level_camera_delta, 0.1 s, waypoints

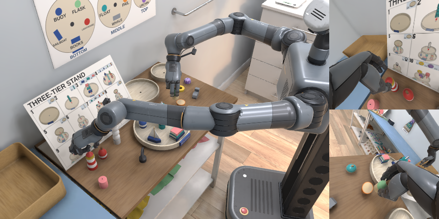R 49 867 1067, 1 100 1, -13 1 -99, 23, tips 17 28 124, 25 68 124, 6 67 125, -14 43 57. L -287 851 720, -6 98 20, 95 0 31, 42, tips 16 -17 124, 26 -76 124, 6 -76 125, -13 -40 66. Base. Camera 970, 0 68 74, 100 0 0

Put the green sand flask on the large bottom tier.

R445507456500503501486t501510497i500497499m500495498r500499501 L500499500500501501500t500500500i500500500m500500500r500500500
